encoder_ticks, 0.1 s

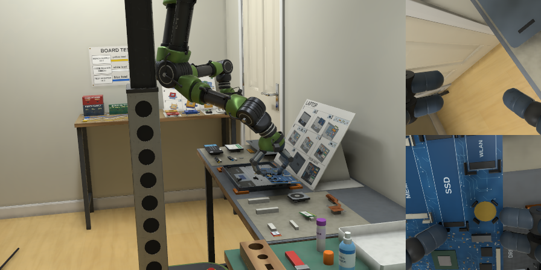R joints 45 -23 99 35 -53 118, 295 -366 867, -2 2 -100, -100 -1 2, 44, tips 0 -31 129, 12 30 130, -12 30 130. L joints 33 -22 116 9 -98 9, 351 370 973, 50 28 -82, -56 -61 -55, 51, tips 0 35 131, 12 -33 132, -12 -33 132. Torso joints 830. Base. Camera -147 -1805 1327, 14 97 -20, 99 -15 -4
2564,1786,3172,2451,1449,3392,44,0,-31,129,12,30,130,-12,30,130,2426,1794,3368,2155,930,2149,51,0,35,131,12,-33,132,-12,-33,132,830,0,0,2048

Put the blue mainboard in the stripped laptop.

2425,1810,3162,2378,1420,3613,29,0,-28,128,12,27,129,-12,27,129,2425,1795,3368,2155,930,2150,51,0,34,132,12,-33,133,-12,-33,133,830,0,0,2048
